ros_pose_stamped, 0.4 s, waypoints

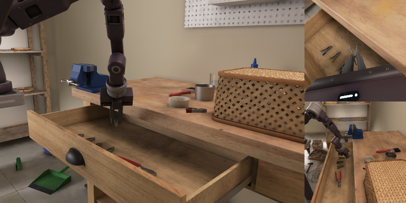R 519 -10 825, 29 42 -86, 82 -57 0, 14. Camera -33 -751 1118, 69 69 -23, 71 -71 2
pose: {position: {x: 0.5195, y: -0.0096, z: 0.8248}, orientation: {x: -0.855, y: -0.447, z: -0.233, w: 0.122}}
gripper: {position: 0.0139}

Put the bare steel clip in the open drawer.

pose: {position: {x: 0.5264, y: -0.0446, z: 0.7638}, orientation: {x: -0.904, y: -0.339, z: -0.242, w: 0.093}}
gripper: {position: 0.0000}
